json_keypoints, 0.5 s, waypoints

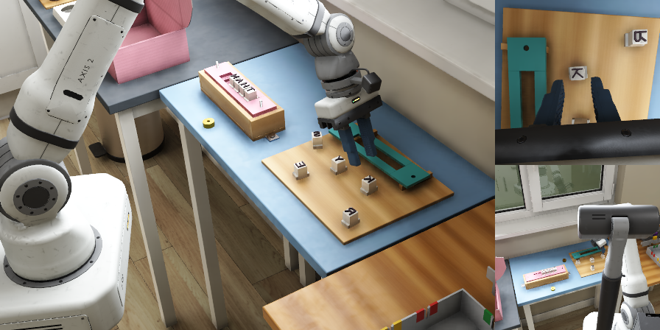R 608 126 83, 20 -28 -94, -83 -55 -1, 30. Camera 398 -949 877, 0 81 -59, 99 -7 -9
{"arm": {"points": [584.0, 159.8, 195.2, 629.2, 139.8, 83.0, 587.6, 112.0, 82.4]}}

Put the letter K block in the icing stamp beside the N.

{"arm": {"points": [593.4, 150.7, 145.6, 637.6, 128.9, 33.4, 595.8, 101.6, 33.3]}}
